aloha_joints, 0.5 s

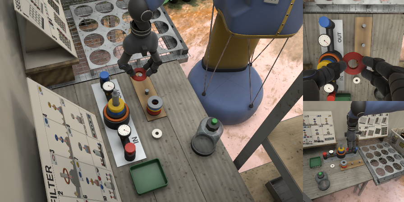R joints -7 132 -1 101 -71 39 7, 589 -681 200, 0 1 -100, -22 97 1, 32, tips 0 -27 176, 15 28 177, -15 28 177. Torso joints 455. Base. Camera 1248 -737 981, -56 9 -82, 7 100 7
[-0.114, 2.295, -0.011, 1.770, -1.244, 0.673, 0.128, 0.21, 0.000, -0.027, 0.176, 0.015, 0.028, 0.177, -0.015, 0.028, 0.177, 0.455, 0.000, 0.000, 0.000]

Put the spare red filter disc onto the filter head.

[-0.294, 2.381, -0.015, 1.470, -1.235, 0.802, -0.062, 0.11, 0.000, -0.019, 0.173, 0.015, 0.022, 0.176, -0.015, 0.022, 0.176, 0.455, 0.000, 0.000, 0.000]
